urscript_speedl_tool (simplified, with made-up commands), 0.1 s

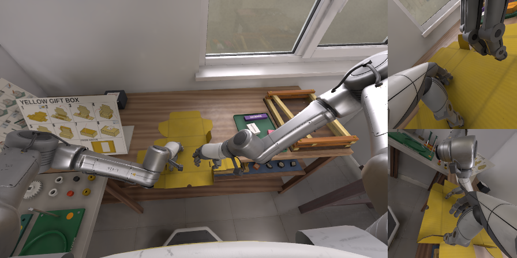R 55 616 296, -4 100 2, -95 -5 30, 52, tips 13 18 134, 25 86 135, 6 85 135, -11 86 131. L -85 685 362, 0 100 1, -28 1 -96, 92, tips 10 5 133, 25 -110 135, 6 -97 134, -11 -105 131. Base. Camera 702, 0 78 63, 100 0 0

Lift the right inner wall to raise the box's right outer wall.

right: speedl(in_tool([-0.121, -0.168, -0.020, -0.45, 0.02, 0.00]), a=5)
right: rq_move(86)
right: set_thumb([-0.002, -0.013, 0.000])
right: set_index([0.000, 0.012, 0.000])
right: set_middle([0.000, 0.013, 0.000])
right: set_ring([0.000, 0.014, 0.000])
left: speedl(in_tool([0.004, -0.001, -0.001, 0.00, 0.00, 0.00]), a=5)
left: rq_move(29)
left: set_thumb([0.000, 0.000, 0.000])
left: set_index([0.000, 0.000, 0.000])
left: set_middle([0.000, 0.000, 0.000])
left: set_ring([0.000, 0.000, 0.000])
set_base([0.000, 0.000, 0.00])
